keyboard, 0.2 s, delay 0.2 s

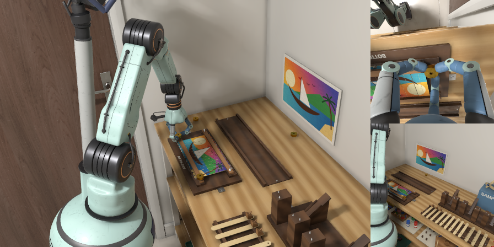R -117 878 1278, 0 100 0, 33 0 94, 19, tips 0 -19 132, 15 6 131, -11 14 131. Base. Camera 1691, -5 54 84, 100 10 0

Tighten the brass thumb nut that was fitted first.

> r1 x16 index 0 1 1 middle 0 -1 0
